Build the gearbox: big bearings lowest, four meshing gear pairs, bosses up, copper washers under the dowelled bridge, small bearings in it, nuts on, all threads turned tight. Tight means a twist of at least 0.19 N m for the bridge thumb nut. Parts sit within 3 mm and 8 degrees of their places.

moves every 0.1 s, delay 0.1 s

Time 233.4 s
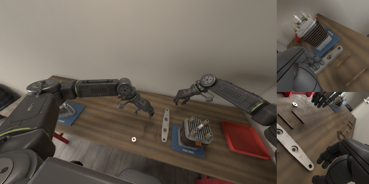C546 R567625344500600500401500512022t512522605i520557606m505557605r492534555l482532550e608567273 L506619320500600500404499528066t513500604i518421605m503421605r490422602l476420590e413568312

R509552503e483524509 Lt500492500i500505500m500503500r500501500
R503543500e485519507 Lt500499500i500499500m500501500
R501526499 Lt500502500i500501500m500501500l501502501
R500512499
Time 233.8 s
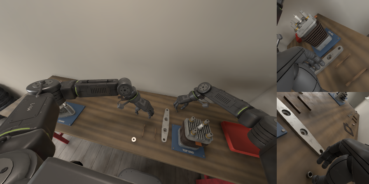C546 R570641346500600499401500512022t512522605i520557606m505557605r492534555l482532550e603575276 L506619320500600500404499528058t513494604i518424606m503423605r490423602l476422591e413568312

Li500501500l501501500
Ll500499500
hold
hold
R499505498
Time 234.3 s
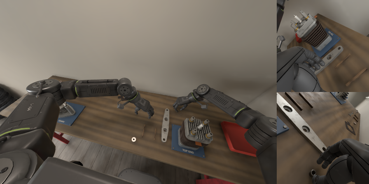C546 R571643346500600500401500512022t512522605i520557606m505557605r492534555l482532550e602577276 L506619320500600500404499528061t513497604i518424606m503423605r490423602l477424591e413568312

R499511498
R499515498
R499514499t500504500i500495500m500497500
R499510499t500506500i500493500m500495500
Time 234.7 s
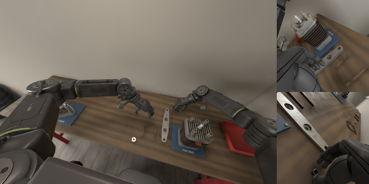C546 R571646346500600500401500512022t512522605i520557606m505557605r492534555l482532550e601578276 L506619320500600500404499528061t513497604i518424606m503423605r490423602l477423591e413568312

R500505499t500506500i500493500m500495500
R500502499t500506500i500492499m500495500
Rt500506500i500492499m500495500
Rt500506500i500493500m500495500
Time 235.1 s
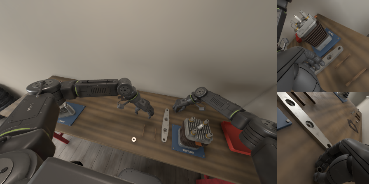C546 R570648346500600500401500512009t512528605i520550606m505551605r492534555l482532550e600580277 L506619320500600500404499528061t513497604i518424606m503423605r490423602l477423591e413568312

Rt500501500i499499500
Rt501507497i499497498m500498498
Rt501510496i498495497m500496497r500500498l501501498
Rm500497498
